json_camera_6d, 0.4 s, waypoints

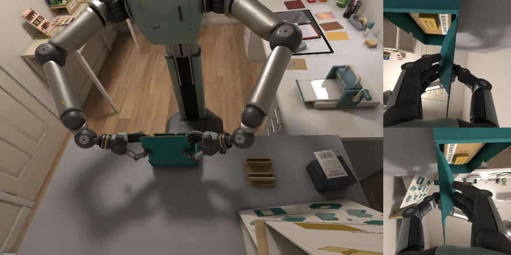R -181 85 804, 93 19 32, -3 -82 57, 24, tips 0 -23 145, 23 18 146, 0 19 146, -23 21 146. L -17 83 783, -82 20 53, -14 83 -53, 24, tips 0 21 144, 23 -19 147, 0 -21 146, -23 -24 146. Base. Camera 1666, -11 -56 -82
{"right": {"position": [-0.181, 0.085, 0.804], "rotation": [-0.369, 0.544, 0.753, -0.034, -0.818, 0.574], "gripper": 0.024, "thumb": [0.000, -0.023, 0.145], "index": [0.023, 0.018, 0.146], "middle": [0.000, 0.019, 0.146], "ring": [-0.023, 0.021, 0.146]}, "left": {"position": [-0.017, 0.083, 0.783], "rotation": [0.552, 0.514, 0.656, -0.141, 0.833, -0.535], "gripper": 0.024, "thumb": [0.000, 0.021, 0.144], "index": [0.023, -0.019, 0.147], "middle": [0.000, -0.021, 0.146], "ring": [-0.023, -0.024, 0.146]}, "base": [0.000, 0.000, 0.000]}

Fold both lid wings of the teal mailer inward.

{"right": {"position": [-0.192, 0.077, 0.810], "rotation": [-0.367, 0.546, 0.753, -0.036, -0.817, 0.575], "gripper": 0.062, "thumb": [0.000, -0.042, 0.145], "index": [0.023, 0.039, 0.147], "middle": [0.000, 0.040, 0.146], "ring": [-0.023, 0.041, 0.147]}, "left": {"position": [-0.003, 0.075, 0.786], "rotation": [0.551, 0.509, 0.661, -0.137, 0.837, -0.530], "gripper": 0.061, "thumb": [0.000, 0.042, 0.144], "index": [0.023, -0.040, 0.146], "middle": [0.000, -0.040, 0.146], "ring": [-0.023, -0.051, 0.144]}, "base": [0.000, 0.000, 0.001]}
